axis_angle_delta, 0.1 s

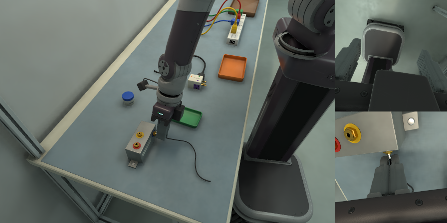R 249 -540 886, 23 -14 -96, -94 22 -26, 5. L 449 -17 959, 0 0 -100, 0 -100 0, 94. Camera 630 -448 1420, -66 -13 -74, -16 99 -3

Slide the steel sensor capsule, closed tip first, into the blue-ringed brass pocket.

right position: 0.0 -0.4 0.0; rotation: -0.95 -0.29 0.11 0.1; gripper: 0.0
left position: 0.0 0.0 0.0
